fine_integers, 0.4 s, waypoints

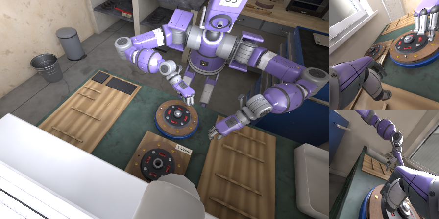R 405 12 70, 15 33 -93, 38 85 36, 0, tips 21 44 80, 17 48 125, 6 44 74, -10 40 66. L 521 188 73, 0 0 -100, -69 72 0, 43, tips 14 -18 124, 23 -75 126, 6 -76 126, -10 -40 66. Base. Camera 960 51 730, -57 -17 -80, -38 92 7
40523,1248,6955,6287,29489,5481,0,2084,4420,8038,1708,4838,12471,605,4364,7427,-1016,4027,6641,52145,18763,7283,-11728,29124,48,4264,1442,-1800,12428,2333,-7543,12561,632,-7585,12568,-1008,-4029,6601,0,0,0

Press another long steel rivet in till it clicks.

44052,1508,6889,9983,28048,5201,0,2080,4430,8044,1715,4706,12453,594,4327,7398,-989,3971,6703,52172,18797,7244,-11731,29125,49,4316,1450,-1831,12434,2330,-7599,12560,630,-7590,12564,-1007,-4030,6611,-14,-6,-2
